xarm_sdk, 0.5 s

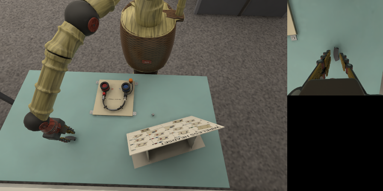R 688 -423 51, -1 0 -100, 100 -6 -1, 33. Base. Camera 859 -20 887, -47 1 -88, -3 100 2
arm.set_servo_cartesian([688.2, -422.5, 51.5, -179.7, -0.2, 86.7])
arm.set_gripper_position(216)
base.move(0.0, 0.0, 0.0)

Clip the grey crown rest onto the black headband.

arm.set_servo_cartesian([691.2, -425.5, 26.7, -179.6, 0.0, 88.7])
